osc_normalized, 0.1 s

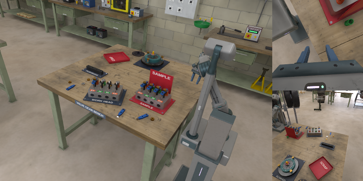R 325 328 1188, -23 7 -97, 35 94 -2, 49. Base. Camera -1231 -46 2050, 71 44 -55, 56 -83 6

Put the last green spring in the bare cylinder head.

[-0.014, 0.101, -0.056, 0.005, 0.025, 0.177, 0.11, 0.000, 0.000, 0.000]
